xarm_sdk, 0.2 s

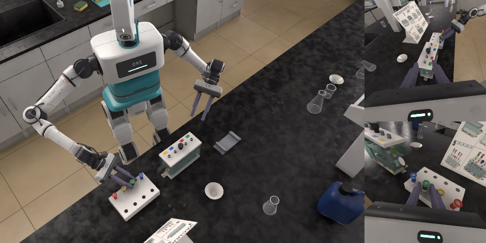R 561 -235 59, 59 58 -56, 70 -72 0, 30. L 468 163 229, 49 -66 -57, -81 -59 0, 46. Base. Camera 1233 -341 1357, -54 30 -79, 47 88 1
right.set_servo_cartesian([560.9, -235.2, 59.1, -180.0, -56.0, 44.2])
right.set_gripper_position(198)
left.set_servo_cartesian([467.6, 162.9, 228.6, -179.8, -55.1, -53.9])
left.set_gripper_position(302)
base.move(0.0, 0.0, 0.0)

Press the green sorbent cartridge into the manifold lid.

right.set_servo_cartesian([560.9, -235.4, 59.1, -180.0, -56.0, 44.2])
left.set_servo_cartesian([448.9, 202.0, 237.0, -180.0, -54.8, -53.8])
